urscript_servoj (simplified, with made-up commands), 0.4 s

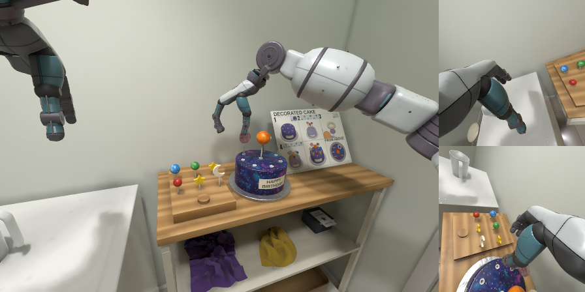R joints -27 107 87 98 105 -75 -5, 719 -428 238, 0 0 -100, 85 53 0, 68, tips 21 13 154, 30 102 154, 5 102 155. L joints 150 33 -77 106 81 -98 72, 694 14 323, 0 0 -100, -100 0 0, 119, tips 21 14 152, 30 -130 154, 6 -130 154. Torso joints 288. Camera 252 -53 397, 77 -53 -35, -57 -82 0
right: servoj([-0.4750, 1.8659, 1.5213, 1.7074, 1.8256, -1.3094, -0.0891])
right: rq_move(109)
right: set_thumb([0.021, 0.013, 0.154])
right: set_index([0.030, 0.102, 0.154])
right: set_middle([0.005, 0.102, 0.155])
left: servoj([2.6220, 0.5696, -1.3526, 1.8563, 1.4207, -1.7161, 1.2559])
left: rq_move(0)
left: set_thumb([0.021, 0.014, 0.152])
left: set_index([0.030, -0.130, 0.154])
left: set_middle([0.006, -0.130, 0.154])
set_torso([0.288])

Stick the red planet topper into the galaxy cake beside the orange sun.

right: servoj([-0.5260, 1.9346, 1.4981, 1.8556, 1.7158, -1.1993, 0.1478])
right: rq_move(108)
right: set_thumb([0.021, 0.012, 0.154])
left: servoj([2.6210, 0.5706, -1.3529, 1.8571, 1.4200, -1.7150, 1.2561])
